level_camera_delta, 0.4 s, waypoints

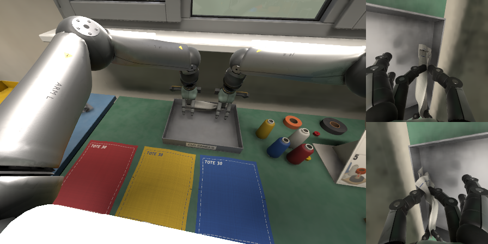R 211 479 556, 7 92 40, -14 40 -90, 0, tips 0 -12 145, 23 78 145, 0 6 148, -23 78 145. L 37 481 585, 6 92 40, 14 -40 91, 0, tips 0 10 146, 23 -78 145, 0 -7 148, -23 -78 145. Base. Camera 1371, 0 75 66, 100 0 0

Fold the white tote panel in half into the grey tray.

R495515475483500503500t500523488i500500500m500463475r500500500 L495515475483500503500t500473485i500500500m500538475r500498500 B500500500
